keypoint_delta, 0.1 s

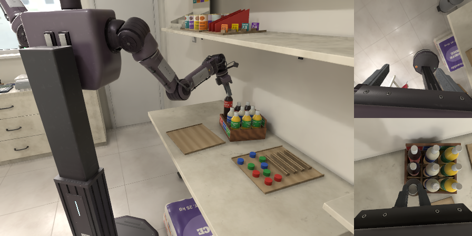R 289 427 1236, 36 93 7, 18 1 -98, 21. L -567 141 1334, 0 100 0, 96 0 -27, 110. Base. Camera 647, -2 42 91, 100 4 0

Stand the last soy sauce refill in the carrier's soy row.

R505501502506499479499498520 L499500499501500501501500501 B500500500
